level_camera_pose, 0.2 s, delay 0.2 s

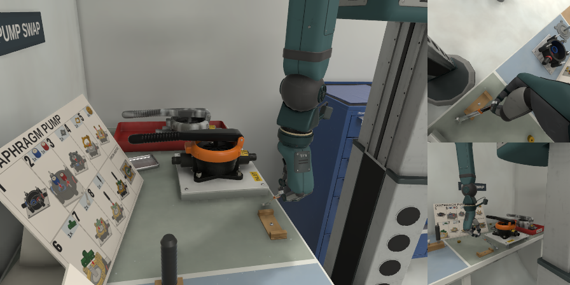R 168 353 574, -18 80 58, 23 60 -76, 0, tips 16 41 123, 17 54 123, 6 45 63. Base. Camera 478, 2 39 92, 100 -4 0
R542588393482580558523560424000t500500500i500500500m500500500 B500500500

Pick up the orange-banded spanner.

R542588393488580559515560422000t501498501i500500501m500500502
